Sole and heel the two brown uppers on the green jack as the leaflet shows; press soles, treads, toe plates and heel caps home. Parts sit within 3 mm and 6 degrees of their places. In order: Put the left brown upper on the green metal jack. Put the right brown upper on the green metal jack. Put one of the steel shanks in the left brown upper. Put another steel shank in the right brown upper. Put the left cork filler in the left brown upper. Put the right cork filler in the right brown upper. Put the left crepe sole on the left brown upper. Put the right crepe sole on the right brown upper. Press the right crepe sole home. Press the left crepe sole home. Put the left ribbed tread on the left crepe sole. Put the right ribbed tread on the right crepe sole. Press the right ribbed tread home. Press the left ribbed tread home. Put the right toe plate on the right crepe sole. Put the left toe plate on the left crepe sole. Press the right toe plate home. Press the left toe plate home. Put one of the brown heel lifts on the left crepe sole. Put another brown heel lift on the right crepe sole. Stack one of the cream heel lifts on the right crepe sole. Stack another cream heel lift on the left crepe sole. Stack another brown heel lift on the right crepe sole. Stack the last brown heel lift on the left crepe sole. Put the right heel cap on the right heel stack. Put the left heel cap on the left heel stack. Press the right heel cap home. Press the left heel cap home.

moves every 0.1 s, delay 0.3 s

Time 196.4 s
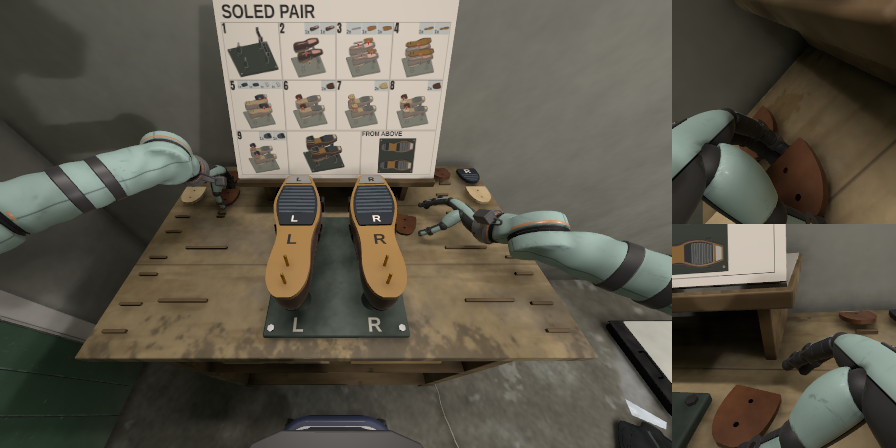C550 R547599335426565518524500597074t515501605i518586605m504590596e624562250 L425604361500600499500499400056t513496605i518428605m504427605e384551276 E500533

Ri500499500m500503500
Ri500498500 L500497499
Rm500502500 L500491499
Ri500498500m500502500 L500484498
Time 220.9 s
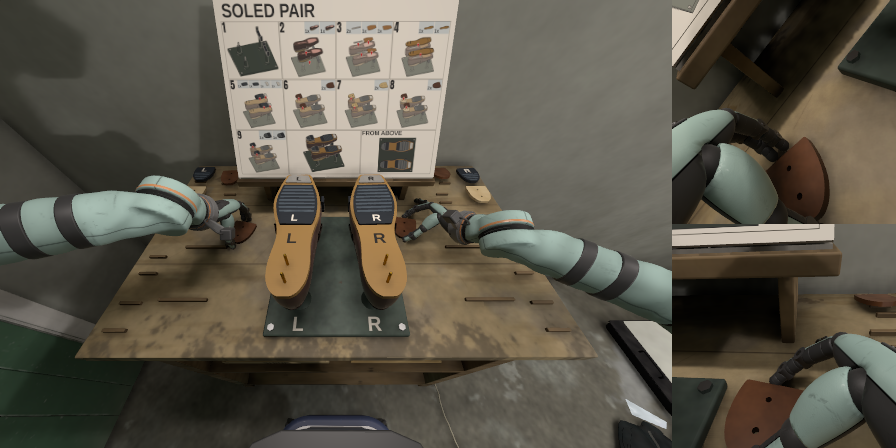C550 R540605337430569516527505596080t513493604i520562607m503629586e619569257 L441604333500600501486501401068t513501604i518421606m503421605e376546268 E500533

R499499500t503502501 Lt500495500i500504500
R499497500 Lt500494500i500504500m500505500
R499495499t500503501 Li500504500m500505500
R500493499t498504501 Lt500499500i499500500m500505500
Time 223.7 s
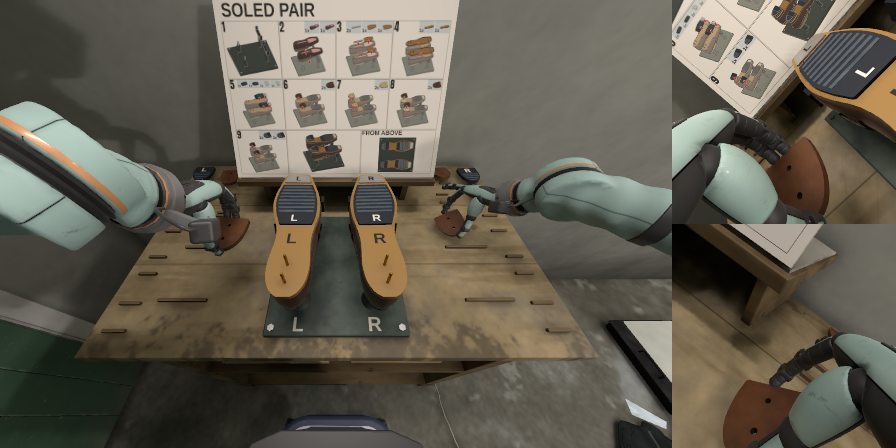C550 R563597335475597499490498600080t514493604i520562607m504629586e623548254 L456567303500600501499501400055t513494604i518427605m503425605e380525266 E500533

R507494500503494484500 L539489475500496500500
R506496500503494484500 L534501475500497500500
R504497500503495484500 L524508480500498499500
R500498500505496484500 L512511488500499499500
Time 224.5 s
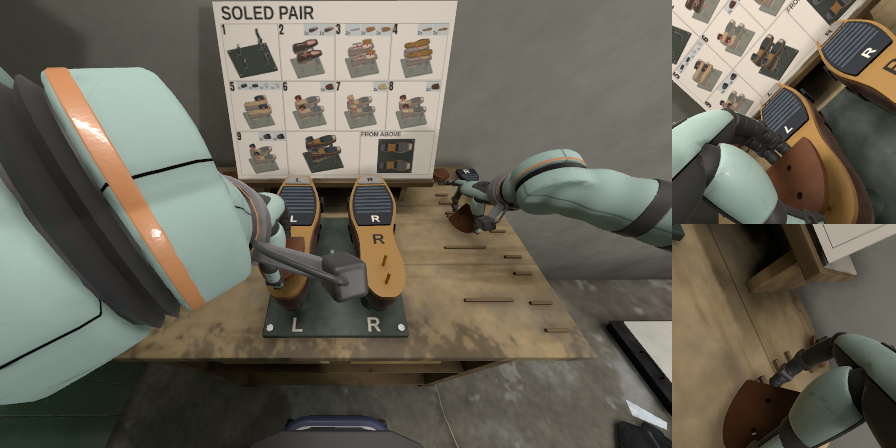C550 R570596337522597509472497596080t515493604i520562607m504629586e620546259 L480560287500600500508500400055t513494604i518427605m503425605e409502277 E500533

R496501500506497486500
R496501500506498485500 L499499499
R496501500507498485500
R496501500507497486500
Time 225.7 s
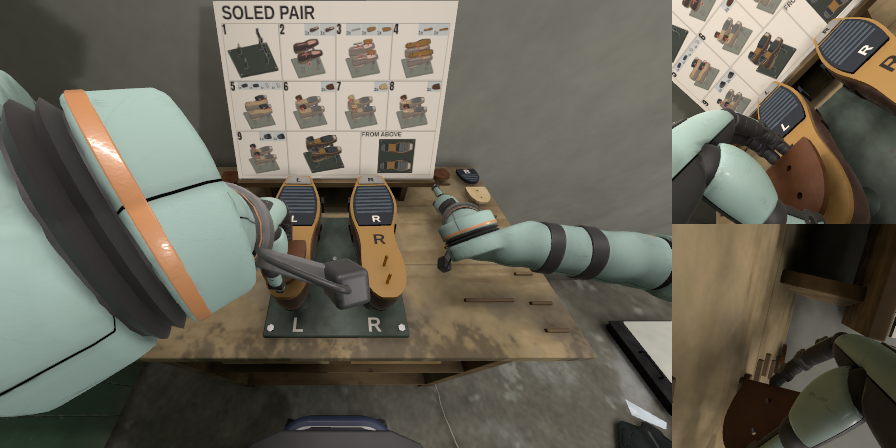C550 R567597339573557539457493590080t515493604i520562607m503629586e612557271 L480560287500600500508500400055t513494604i518427605m503425605e410503278 E500533

hold
Rt499502500
hold
hold
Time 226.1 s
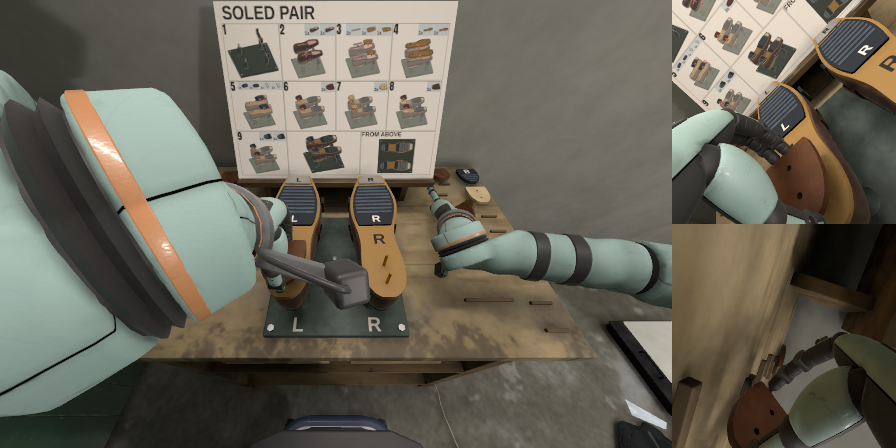C550 R567599340576551541456494590080t515495605i519558607m504629586e610560272 L480560287500600500508500400055t513494604i518427605m503425605e410503278 E500533

hold
hold
hold
Rt499507500i496515499m499462520
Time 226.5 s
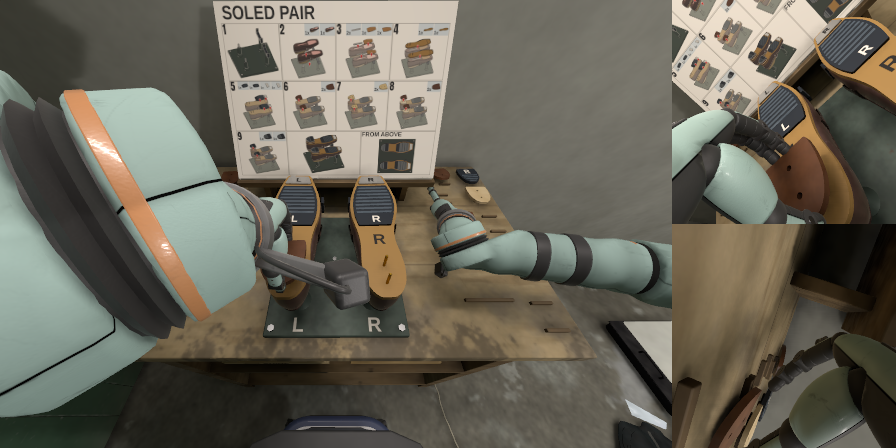C550 R567599340575551541456494590080t514497605i519558607m504629586e610560272 L480560287500600500508500400055t513494604i518427605m503425605e410503278 E500533

Rt499502500i496521499m500422509
Rt499495500i496525499m502413475
Rt499489498i496517498
hold
Ri498506498
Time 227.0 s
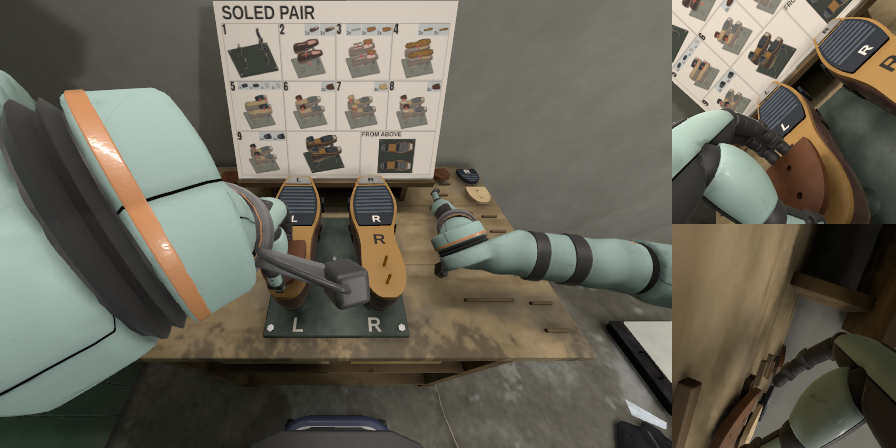C550 R567599340575551541456494590068t513501605i517569607m503594605e610560272 L480560287500600500508500400055t513494604i518427605m503425605e410503278 E500533

Rt500497500m500499495
Rm500500496
hold
hold
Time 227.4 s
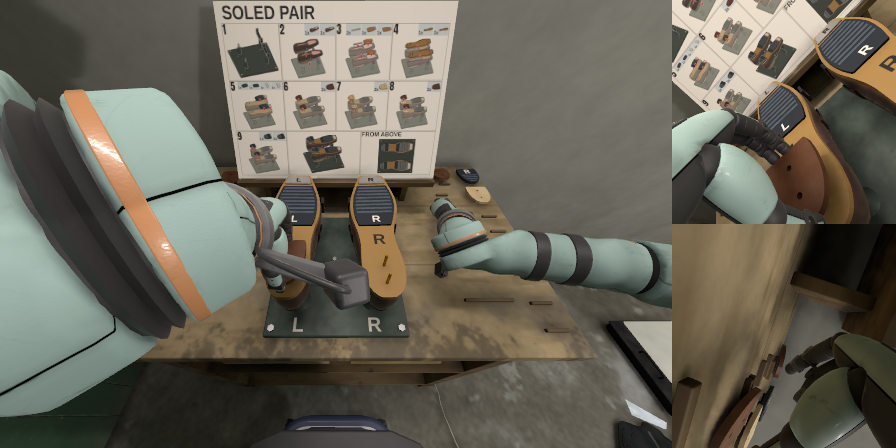C550 R567599340575551541456494590058t513491603i513586605m505536567e610560272 L480560287500600500508500400055t513494604i518427605m503425605e410503278 E500533

Rm500500499
hold
Rt500502501i500498501
R500497499500502501500t500507502i500493502e498497503 L499500499
R501494500500504502500t500512503i500488503m500500498 L499502498500500501500
R503494501499507504500t500505501i500496501m500501500 L499503498
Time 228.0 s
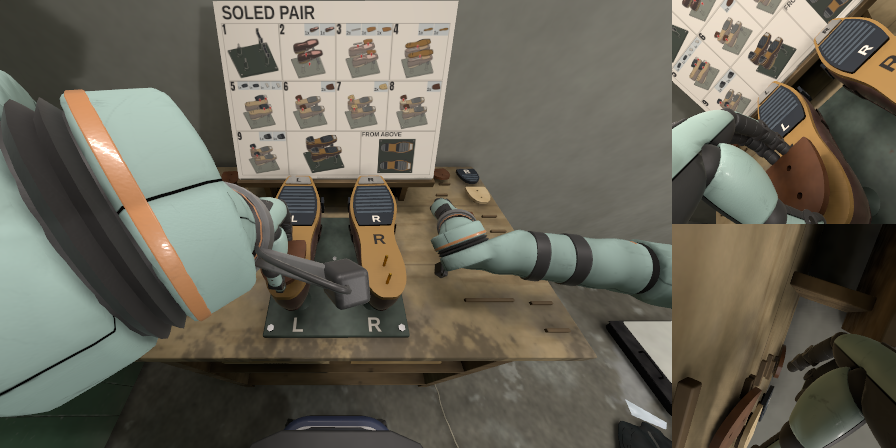C550 R567599340575551541456494590061t513489603i513589604m505536562e610560272 L480560287500600500508500400055t513494604i518427605m503425605e410503278 E500533

R504497501498510506500t500507501i500494501m500500499 L500503498501500501500t500485499
R504499500498512506500t500509501i500491501m500500497 L500502499
R505499501498512506500t500512501i500488501m500500497
R504499501498512506500t500497499i500503499m500500501
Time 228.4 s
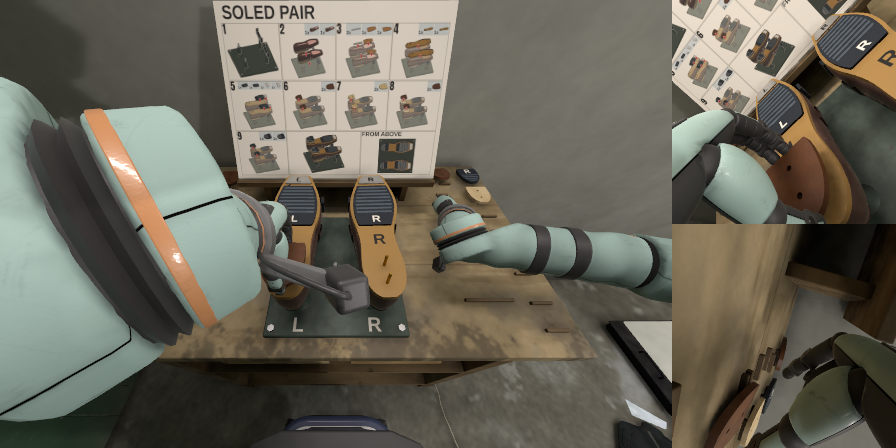C550 R568598340576555534464493593048t513498605i513580606m505537562e610559273 L480562286499600500508500400055t513494604i518427605m503425605e411503278 E500533

R504498500498512506500t500492498i500509498m500500503
R505498500499511506500
R505499501499511506500i500505499
R505499501498512507500
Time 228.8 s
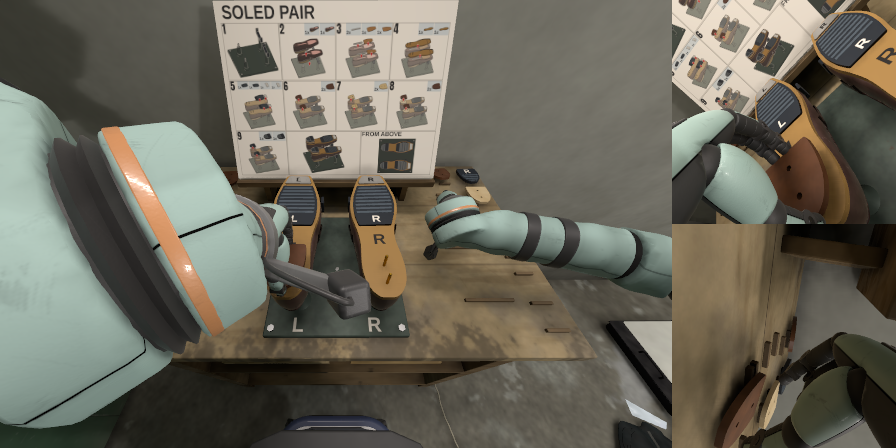C550 R570598340575564518482493598038t513504606i513574607m505537560e607561275 L480562287499600501508501400055t512494604i518427605m503425605e411503278 E500533

R505499501498512507500
R505502500499509505500
R504507499499506502500
R504510499
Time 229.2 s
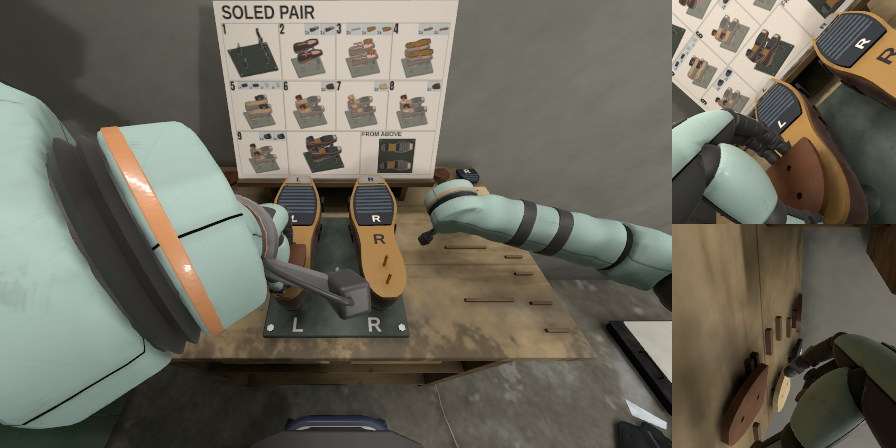C550 R573599340570571503500495600050t513497604i513582605m505537562e605562276 L480562287499600501508501400055t512494604i518427605m503425605e411503278 E500533

R503511499e500503500
R502508499500500501500
hold
hold
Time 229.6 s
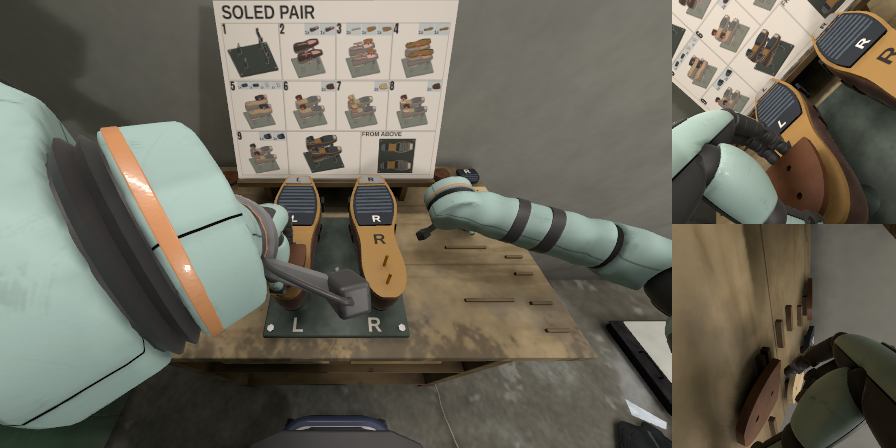C550 R575603340568574497508497600050t513497604i513582605m505537562e605564277 L480562286499600501508501400055t512494604i518427605m503425605e411503278 E500533

Rt500502500i500499500 L499499498
Rt500506500i500494500 L499503498
L500507499
Rt500506500i500495500 L500508499
Rt500506500i500494500 L499507499
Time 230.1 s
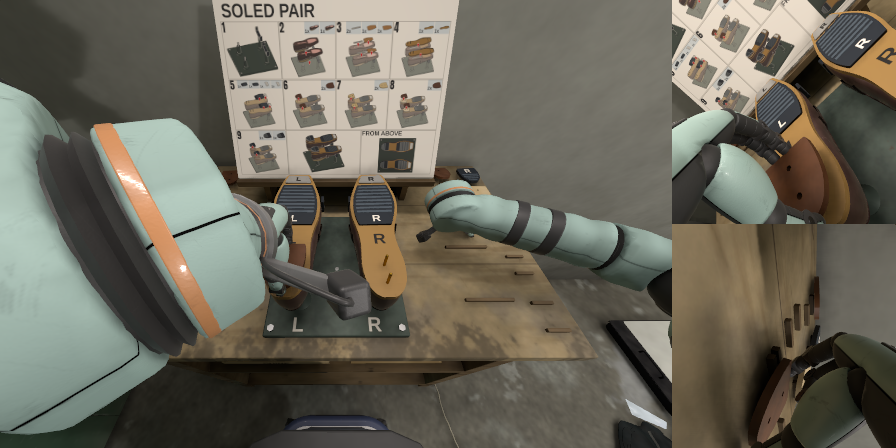C550 R575604340567574497508497600050t512497604i513582605m505537562e605563276 L480562286499600501508501400055t512494604i518427605m503425605e411503278 E500533

Rt501506500i500494500
Ri500494500 L500500498
Ri500496500
Rt501509500i501491500m500500498
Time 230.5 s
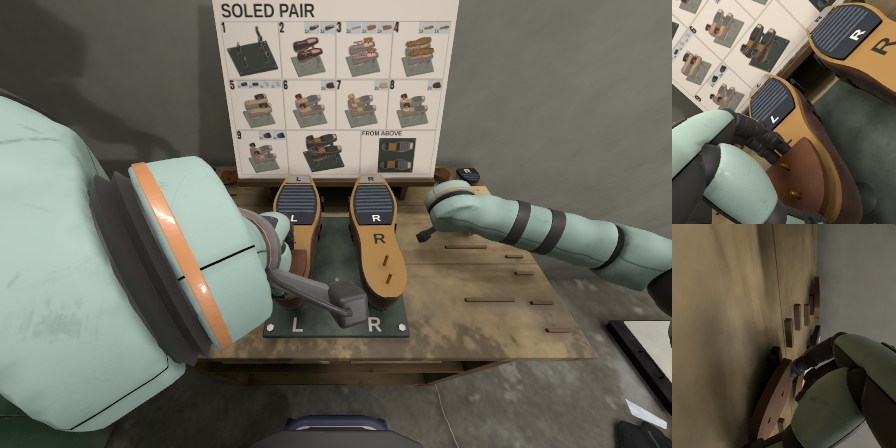C550 R575604340567574497508497600040t512503604i513575605m505537562e605563276 L480566286499600501508501400055t512494604i518427605m503425605e412504280 E500533

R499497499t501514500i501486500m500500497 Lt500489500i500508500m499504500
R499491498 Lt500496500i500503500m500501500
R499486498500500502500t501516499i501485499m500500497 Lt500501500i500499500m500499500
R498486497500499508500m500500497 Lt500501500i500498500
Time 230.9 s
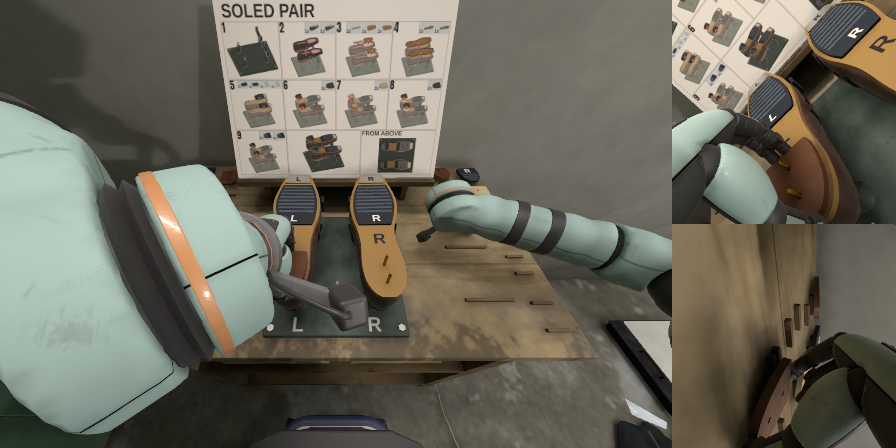C550 R575604340567574497508497600037t512505604i513573605m505537561e605563276 L480566286499600501508501400055t512494604i518427605m503425605e412504280 E500533

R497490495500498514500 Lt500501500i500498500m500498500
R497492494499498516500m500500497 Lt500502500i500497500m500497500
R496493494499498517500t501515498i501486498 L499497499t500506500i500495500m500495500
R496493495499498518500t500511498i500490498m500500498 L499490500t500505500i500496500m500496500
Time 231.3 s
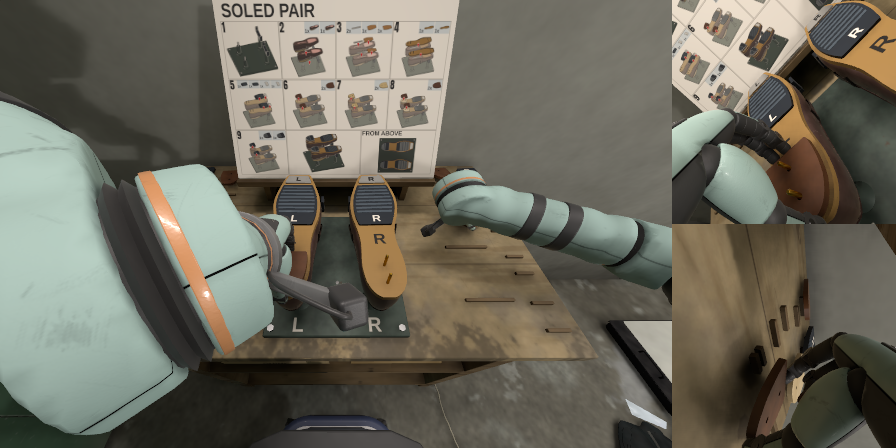C550 R574600340561579498507497600036t512506604i513573605m505537558e607561275 L480566286499600501508501400059t512496604i518425605m503424605e413504280 E500533

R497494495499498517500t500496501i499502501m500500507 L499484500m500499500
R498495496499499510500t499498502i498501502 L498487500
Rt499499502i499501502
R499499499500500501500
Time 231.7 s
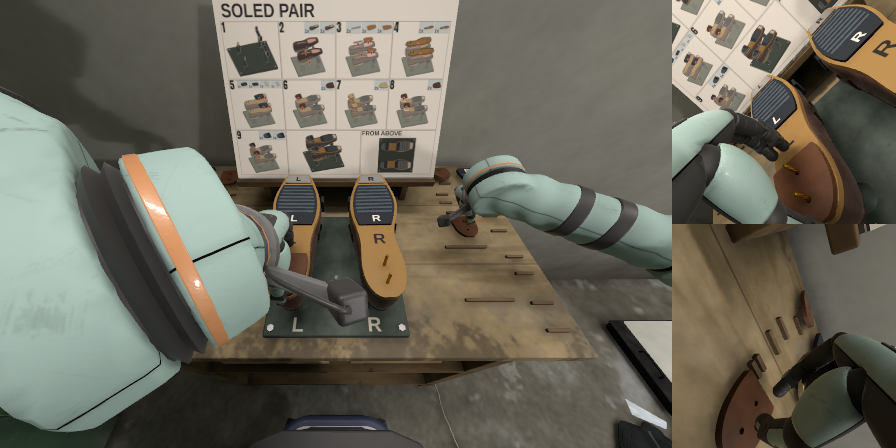C550 R572598338538592498504500600008t513525602i514553603m505537555e613558269 L480564286499600501508501400068t512501604i518421606m503420605e412503279 E500533

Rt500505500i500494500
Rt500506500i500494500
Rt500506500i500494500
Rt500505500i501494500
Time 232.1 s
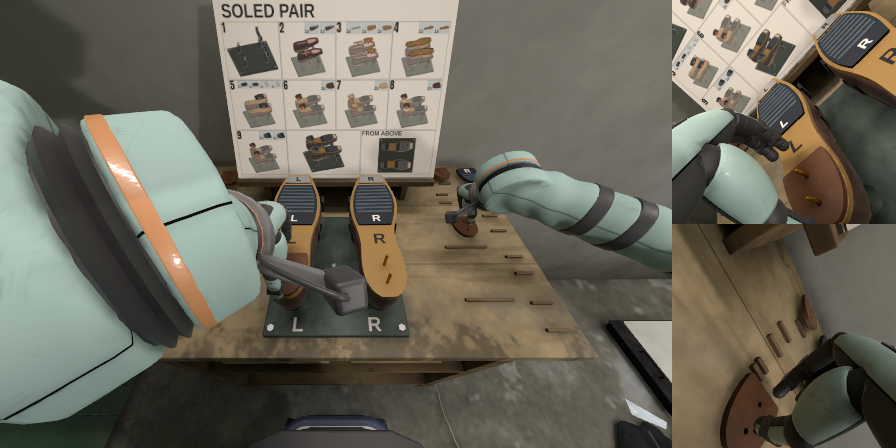C550 R572598337532595498504501600010t513523605i513555606m505537562e615557267 L480562287499600501508501400068t512502604i518421606m503420605e411502278 E500533

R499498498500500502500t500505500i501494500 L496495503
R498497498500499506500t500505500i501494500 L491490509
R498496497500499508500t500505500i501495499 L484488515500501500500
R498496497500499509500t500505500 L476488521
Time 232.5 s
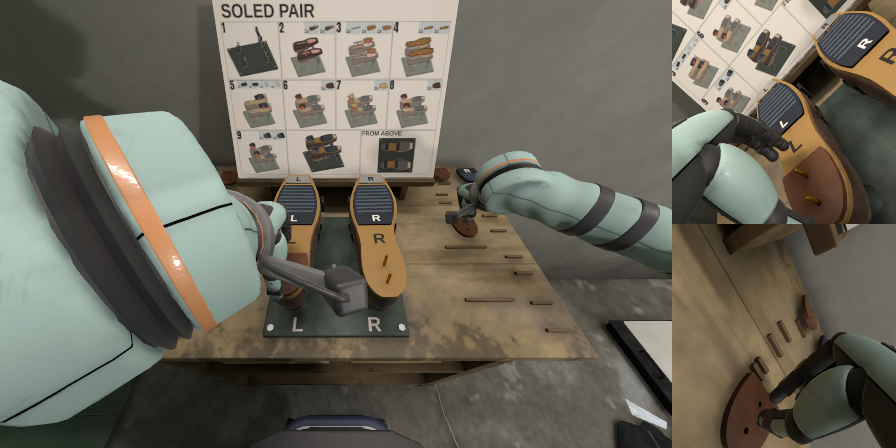C550 R572598337532595498504501600001t513529605i513548606m505537563e615557267 L479562287499600501508501400068t512502604i518421606m503420605e410502278 E500533

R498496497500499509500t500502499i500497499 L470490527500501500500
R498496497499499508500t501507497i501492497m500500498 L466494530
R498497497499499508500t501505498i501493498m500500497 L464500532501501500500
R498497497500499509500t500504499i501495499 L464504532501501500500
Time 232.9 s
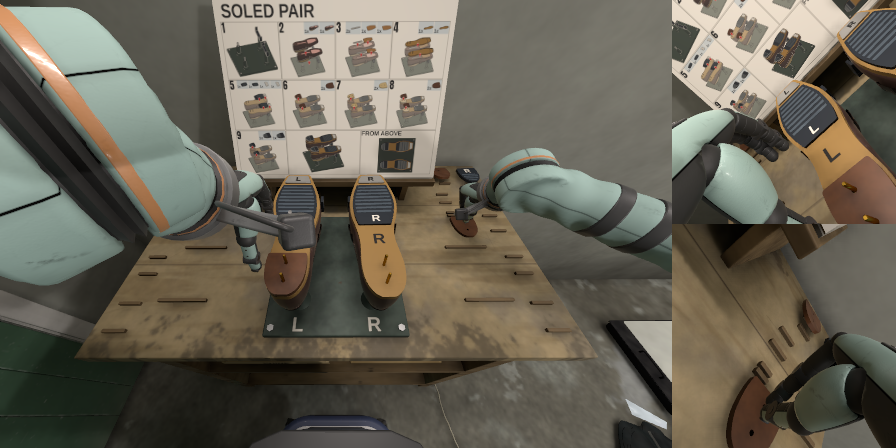C550 R571597336520598498502502600000t513533605i514544605m505537563e617557264 L471557295499600500507500400068t512502604i518421606m503420605e401506275 E500533

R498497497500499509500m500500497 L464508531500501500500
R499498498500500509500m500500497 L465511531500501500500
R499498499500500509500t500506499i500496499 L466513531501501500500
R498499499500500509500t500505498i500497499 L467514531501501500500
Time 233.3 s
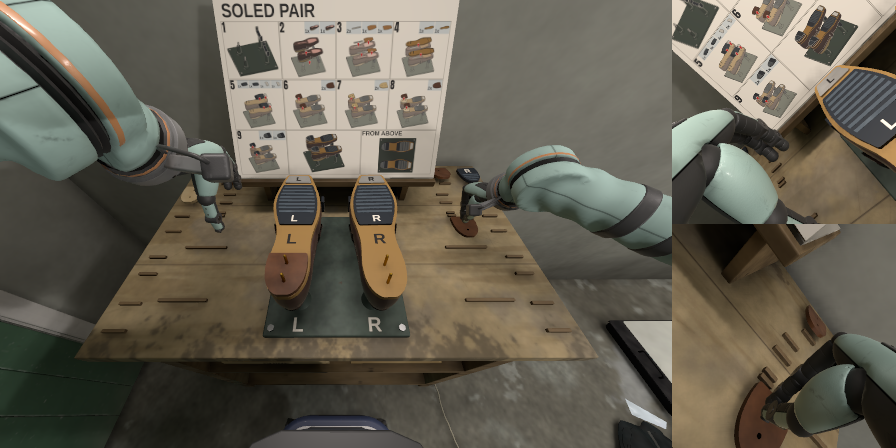C550 R570597335507600497500503600000t513533605i514542605m505537560e619556260 L456558310499600500505500400068t512502604i518421606m503420605e386517269 E500533

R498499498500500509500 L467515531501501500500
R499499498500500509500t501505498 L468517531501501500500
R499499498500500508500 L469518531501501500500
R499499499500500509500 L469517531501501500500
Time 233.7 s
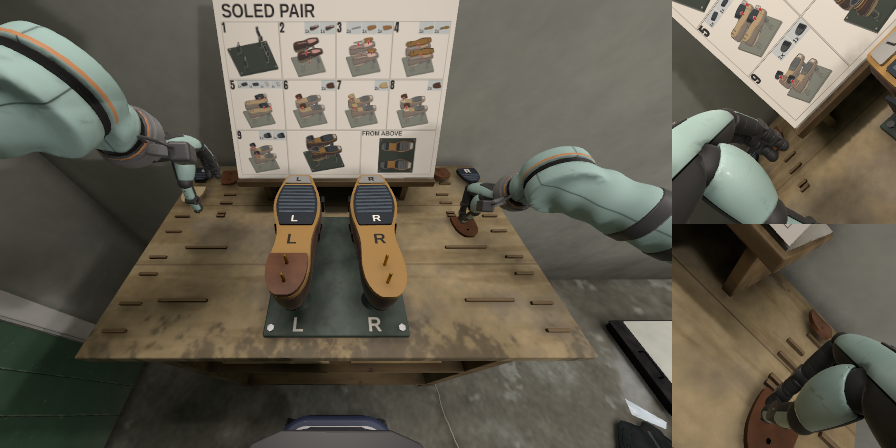C550 R568597335493600497500503600000t512533605i514542605m505537557e621556257 L441564324499600500503500400068t512502604i518421605m503420605e378526263 E500533

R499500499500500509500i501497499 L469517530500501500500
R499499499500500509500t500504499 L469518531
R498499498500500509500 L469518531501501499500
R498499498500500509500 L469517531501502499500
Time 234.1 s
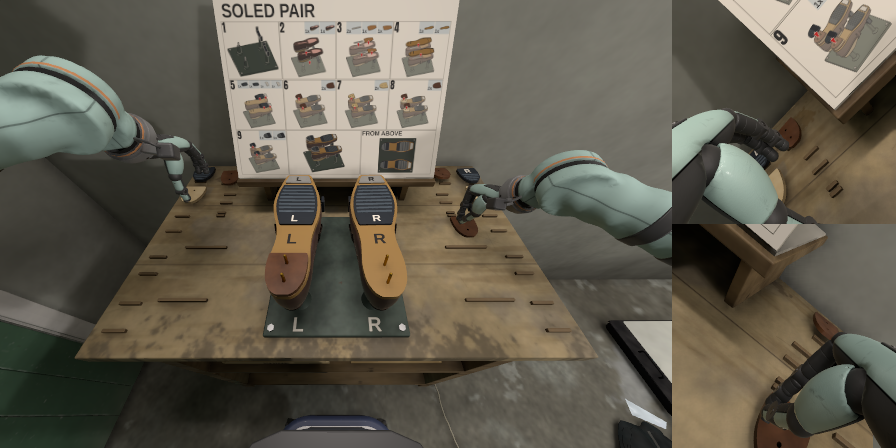C550 R568597335480598497499503600000t512533604i514542605m505537557e623556254 L427573338499600500502500400068t512502604i518421605m503420605e375532261 E500533

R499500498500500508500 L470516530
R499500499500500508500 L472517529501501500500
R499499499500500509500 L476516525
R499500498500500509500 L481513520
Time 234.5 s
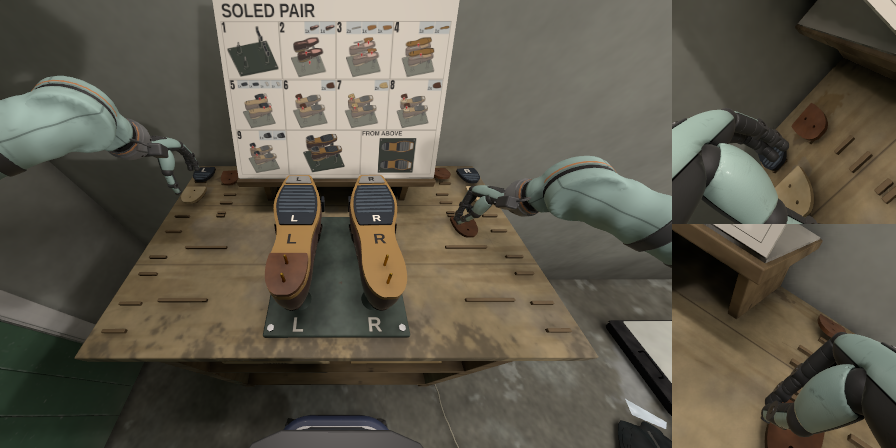C550 R566597334467594497499503600000t512534604i515543605m505537557e624557251 L413581352500600499500499400068t512502604i518421605m503420605e375537263 E500533

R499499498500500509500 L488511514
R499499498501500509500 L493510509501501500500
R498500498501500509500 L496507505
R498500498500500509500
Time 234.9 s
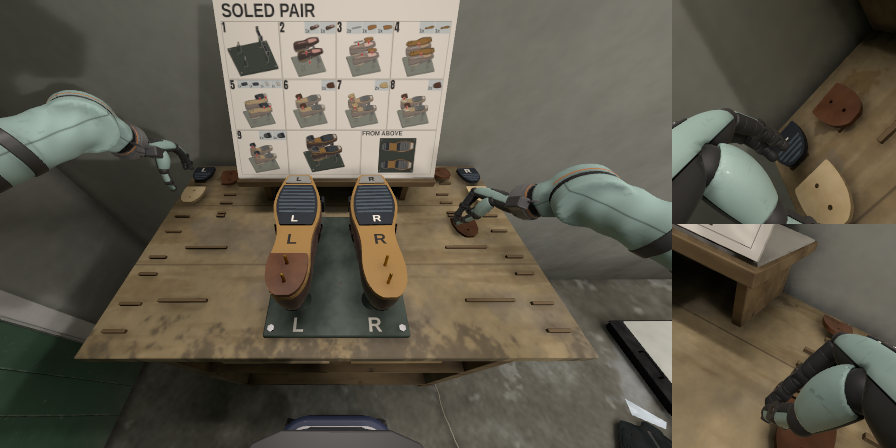C550 R566597334455589497499502600000t512534604i515543605m505537557e625558249 L402588362500600500499500400068t512502604i518421605m503420605e377543268 E500533

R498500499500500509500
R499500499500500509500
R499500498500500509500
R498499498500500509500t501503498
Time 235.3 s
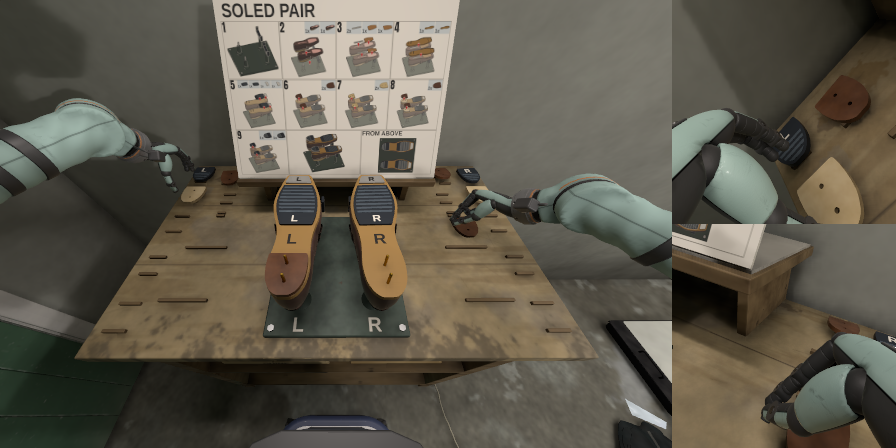C550 R564598334443582498498502600000t512534604i515543605m505537557e626560246 L401591365500600500498500400068t512502604i518421605m503420605e379545270 E500533

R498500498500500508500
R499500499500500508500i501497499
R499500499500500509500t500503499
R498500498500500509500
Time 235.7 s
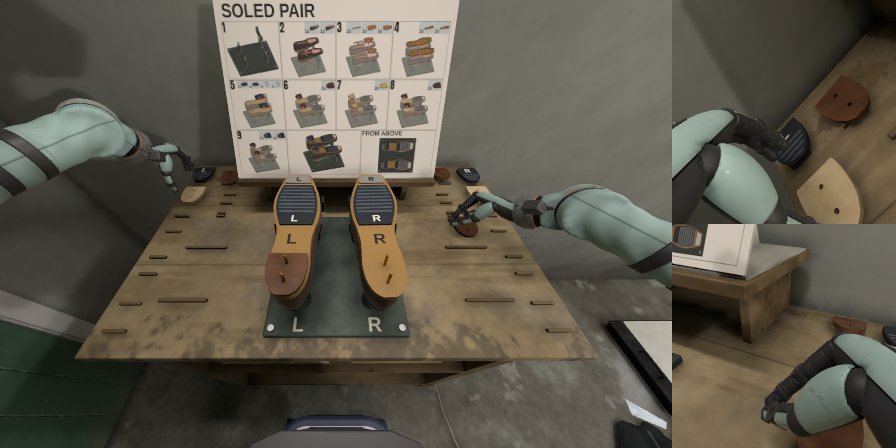C550 R563598334433574497498502600000t512534604i515543605m505537557e626564245 L401591365500600500498500400068t512502604i518421605m503420605e379545270 E500533

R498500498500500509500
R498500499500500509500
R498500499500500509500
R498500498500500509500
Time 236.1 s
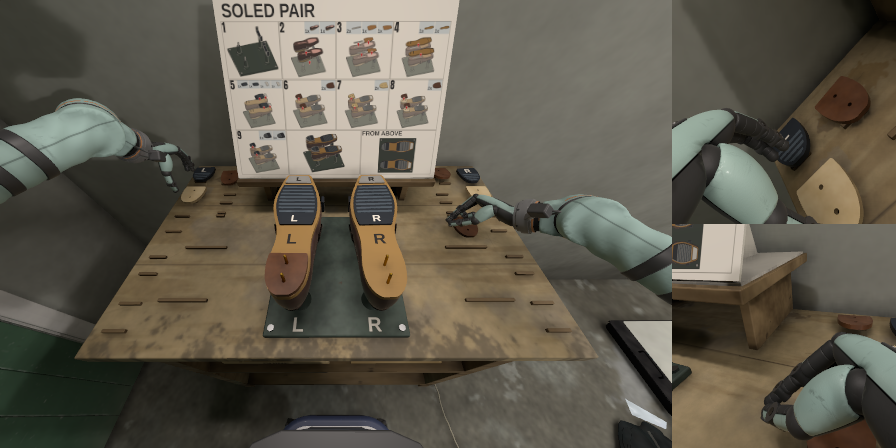C550 R562598334424564497498501600000t513533604i515542605m505537557e625569243 L401591365500600500498500400068t512502604i518421605m503420605e379545270 E500533

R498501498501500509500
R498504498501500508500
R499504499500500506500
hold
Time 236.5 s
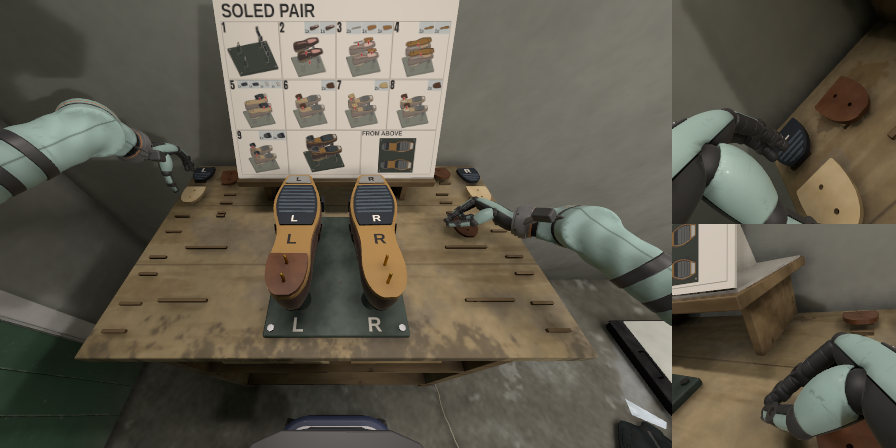C550 R561598334415553497498501600000t513533604i515542605m505537557e624575242 L401591365500600500498500400068t512502604i518421605m503420605e379545270 E500533

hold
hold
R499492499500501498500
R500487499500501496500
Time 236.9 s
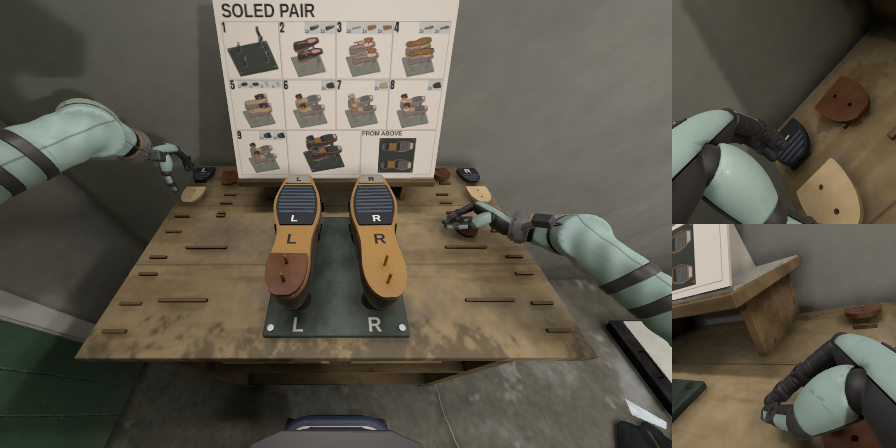C550 R561600333412547497497501600000t512533604i515542605m505537557e622581241 L401591365500600500498500400068t512502604i518421605m503420605e379545270 E500533

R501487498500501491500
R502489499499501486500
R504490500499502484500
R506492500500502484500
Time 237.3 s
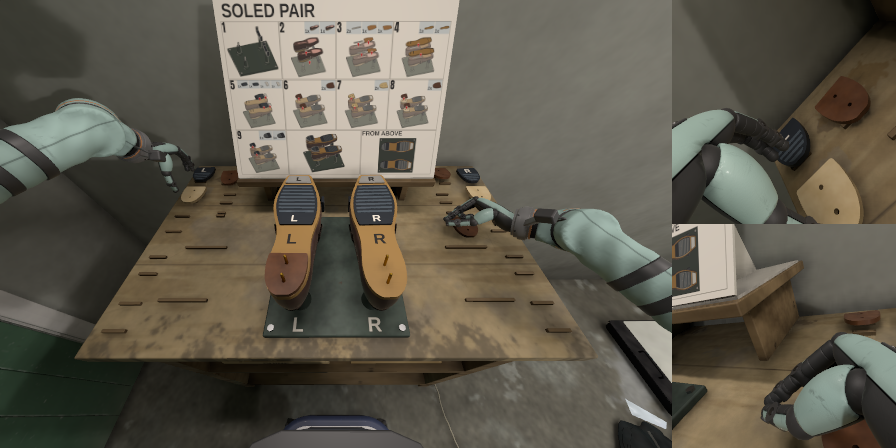C550 R561597333414551498499501600000t512533604i515542605m505537557e624577241 L401591365500600500498500400068t512502604i518421605m503420605e379545270 E500533

R507494500500502483500
R507495500499502483500
R507495500499502483500
R507495500499502483500i500497499
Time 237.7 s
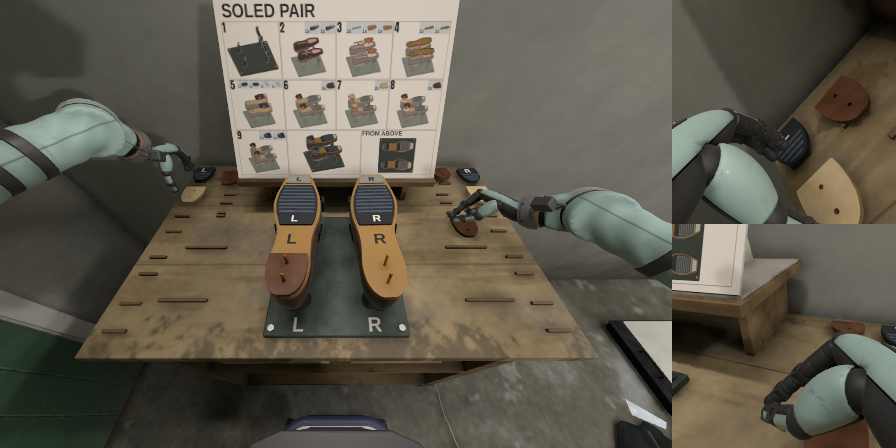C550 R563595334429570500502502600000t512533604i515542605m505537557e626564243 L401591365500600500498500400068t512502604i518421605m503420605e379545270 E500533

R507495500500502483500
R507495500500502483500
R506494500499502483500
R506494500499502483500
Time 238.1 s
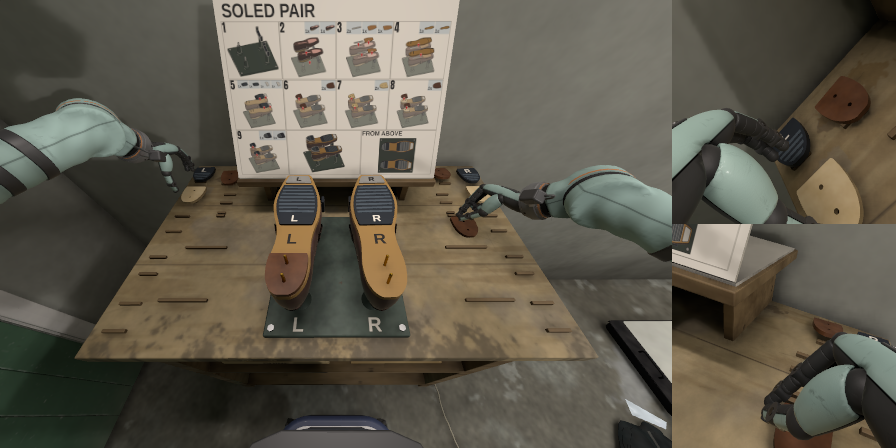C550 R567594334449586501505503600000t512533604i515542605m505537557e626555246 L401591365500600500498500400068t512502604i518421605m503420605e379545270 E500533

R505494500499502483500
R506494500499502483500
R506495501500502484500
R505496500500502486500
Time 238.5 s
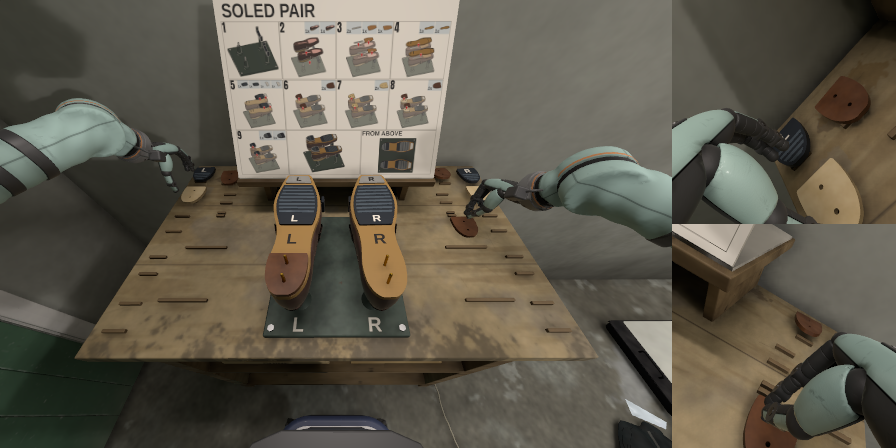C550 R571592335473596501509502600000t512533604i515542605m505537557e625552250 L401591365500600500498500400068t512502604i518421605m503420605e379545270 E500533

R503498500500501489500
R501500499500501493500
R500500499
R500500499500500499500
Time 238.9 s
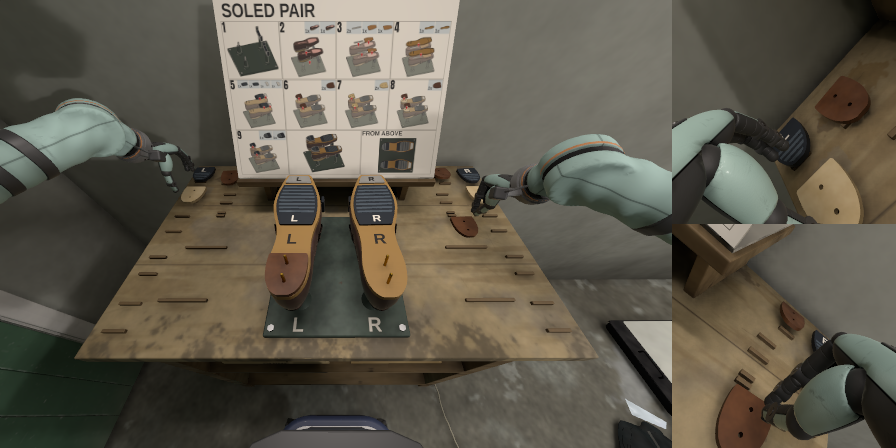C550 R574591335495600501512500599000t512533604i515542605m505537557e623551254 L401591365500600500498500400068t512502604i518421605m503420605e379545270 E500533

Rt500504499
hold
hold
Rt500498500i499505501m500499503
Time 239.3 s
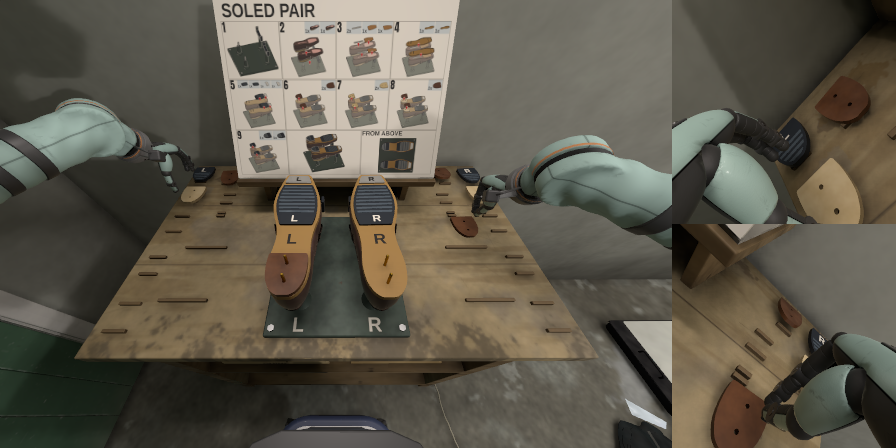C550 R574592336500600501513499599000t512534604i515542605m505537557e622551256 L401591365500600500498500400068t512502604i518421605m503420605e379545270 E500533

Rt500486502i499519503m499500517
Rt499469502i500537501m498520541
Rt501462500i503538499m498541543
Rt501469498i504531496m499551531
Rm500538510
Rt500490497m500518501
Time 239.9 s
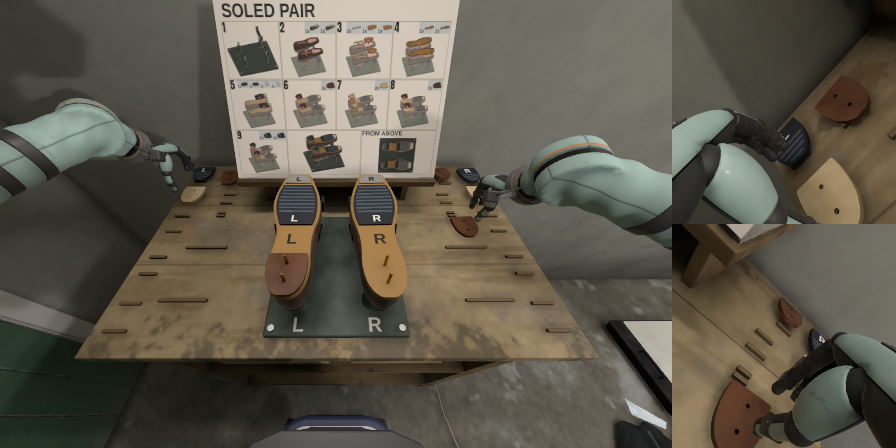C550 R574592336500600501513499599026t512516606i514567608m504541586e622551256 L401591365500600500498500400068t512502604i518421605m503420605e379545270 E500533

Rm500508499
Ri500501500
Rt500499500
hold
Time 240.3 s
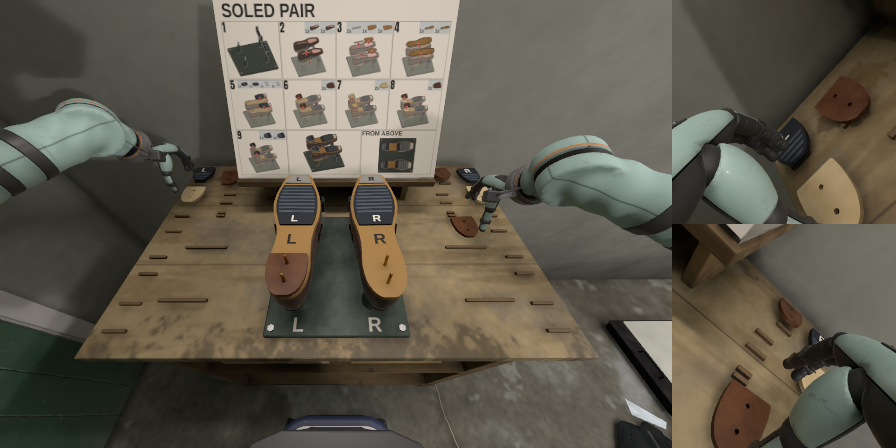C550 R574592336500600501513499599080t513491604i518588605m503587605e622551256 L401591365500600500498500400068t512502604i518421605m503420605e379545270 E500533

hold
hold
Rt500503501i500495501m500497500
Rt500505501i500493501m500495500
Ri500493501m500495500
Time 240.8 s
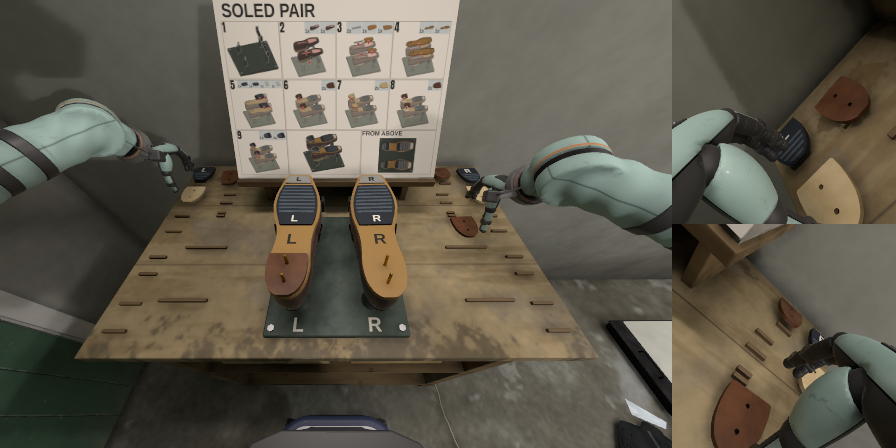C550 R574592336500600501513499599080t513489603i518589604m503590605e622551256 L401591365500600500498500400068t512502604i518421605m503420605e379545270 E500533

Rt500505501i500495500m500495500
Rt500506500m500495500
Rt500504501i500499500m500499500
Rt500508501i500496500m500498500
Rt499500500i500499500
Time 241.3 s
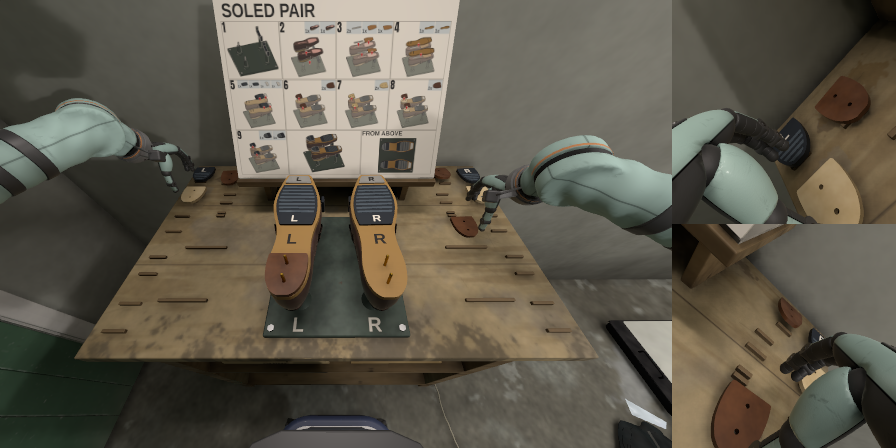C550 R574592336500600501513499599076t513494604i518581606m503584605e622551256 L401591365500600500498500400068t512502604i518421605m503420605e379545270 E500533

R500500499t500505500i500496500m500497500
R500508499499501500500t500498499i500502500m500498500
R501517499
R501520500500501500500
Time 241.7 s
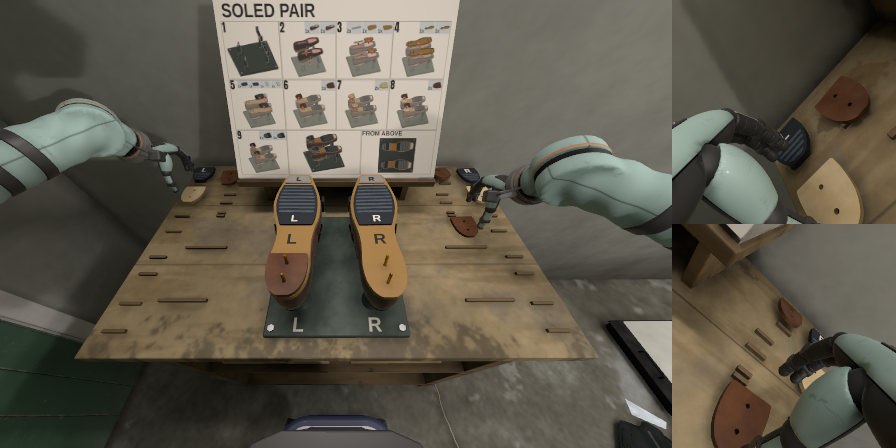C550 R574592336500600501513499599066t513501605i518577605m503582605e622551256 L401591365500600500498500400068t512502604i518421605m503420605e379545270 E500533

R500520500
R500518499
R500514499
R500507499
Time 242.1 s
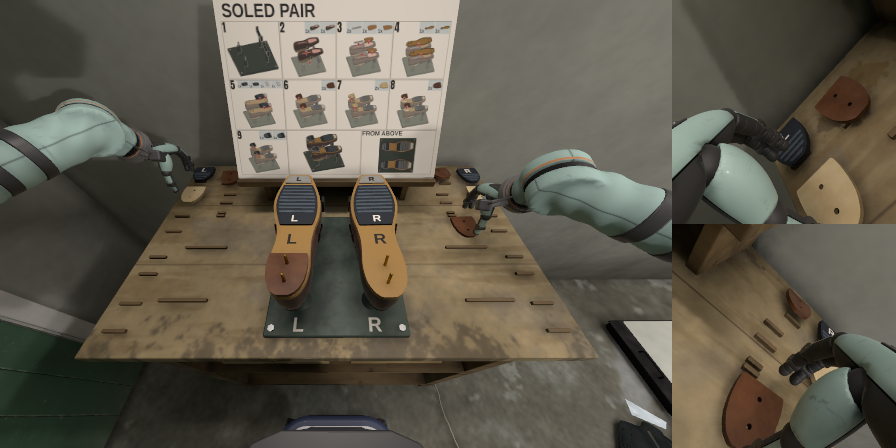C550 R574598336500600500514500599067t513499604i518579605m503580605e622554256 L401591365500600500498500400068t512502604i518421605m503420605e379545270 E500533

R500501499
hold
R500501499499500500500m500500501
hold
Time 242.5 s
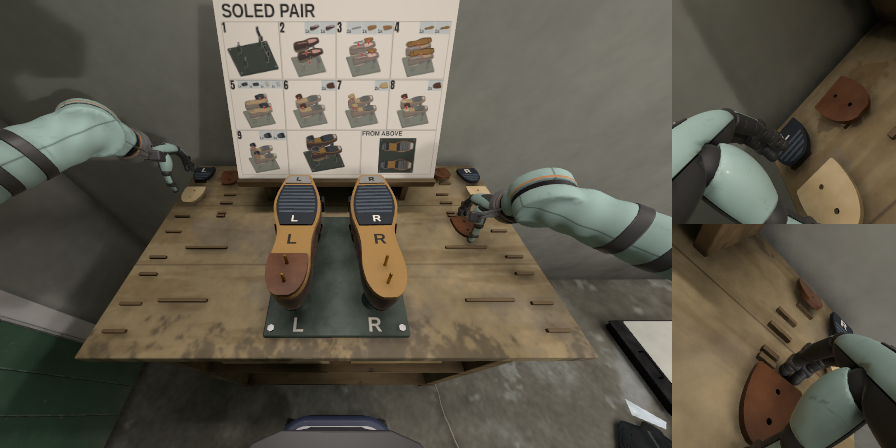C550 R575604336500600500514500599068t513499604i518579605m504580605e622558257 L401591365500600500498500400068t512502604i518421605m503420605e379545270 E500533

hold
Rt500504500i500498500m500497501
Rt500506500i500496500m500494501
Ri500496500
Rt500506500i500496500
Rt500506500i500496500m500495500
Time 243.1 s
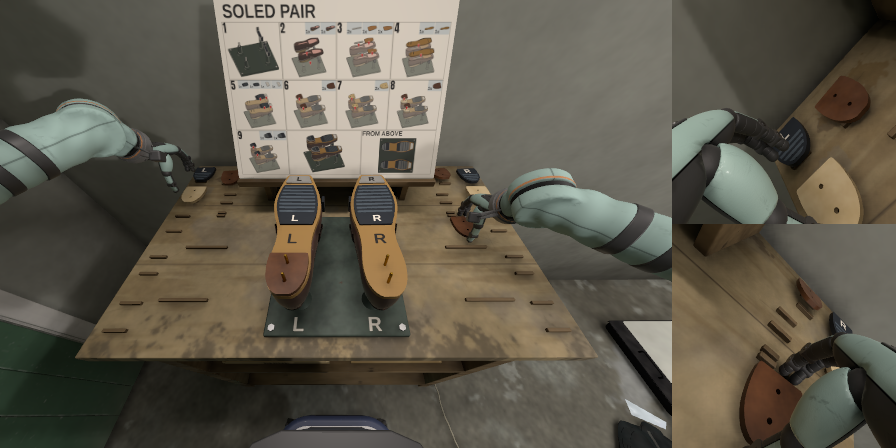C550 R575604336501600500514500599066t513500604i518578605m504579605e622558257 L401591365500600500498500400068t512502604i518421605m503420605e379545270 E500533

Ri500495500
Rt500503500i500499500m500499500
Rt500508500i500495500m500498500
Rt501513499i500492500m500496500
Rt501515499i500490500
Rt501515499i499489500m500494500
Rm500493500
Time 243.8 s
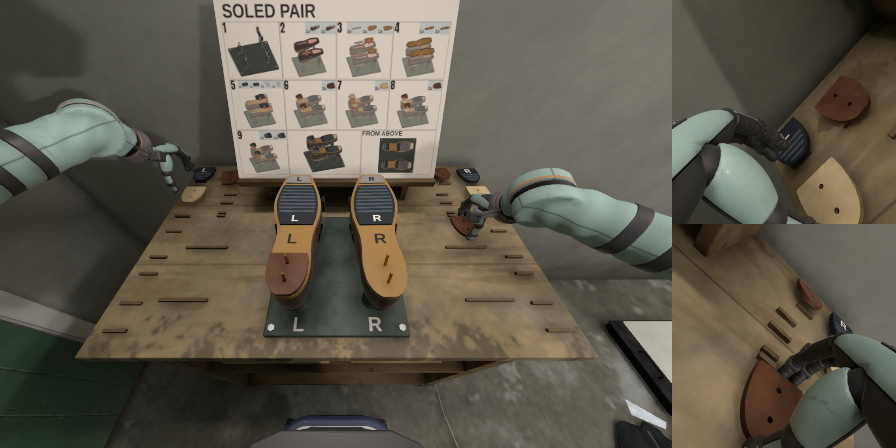C550 R575604336500600500514500599058t513505604i518575605m503578605e622558257 L401591365500600500498500400068t512502604i518421605m503420605e379545270 E500533

Ri499488500
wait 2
R500496498
R500491498
R499486498
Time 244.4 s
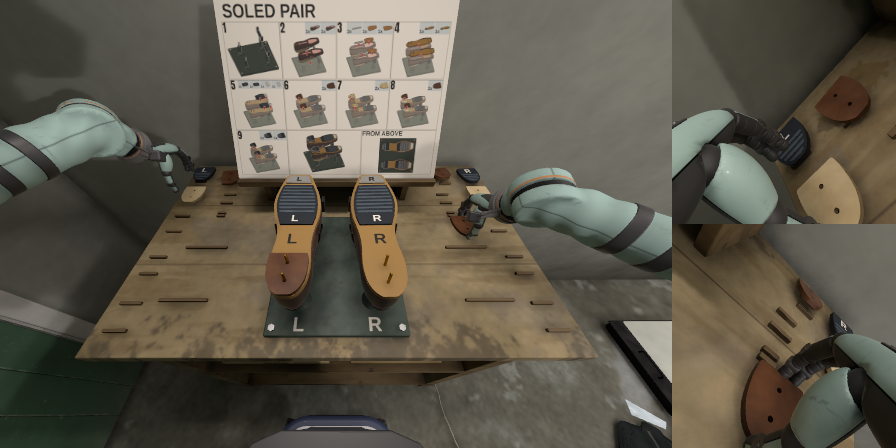C550 R575604336500600500514500599056t513507604i518574605m503577605e622558257 L401591365500600500498500400068t512502604i518421605m503420605e379545270 E500533

R498484498
R497485497
R497488497
R498493498
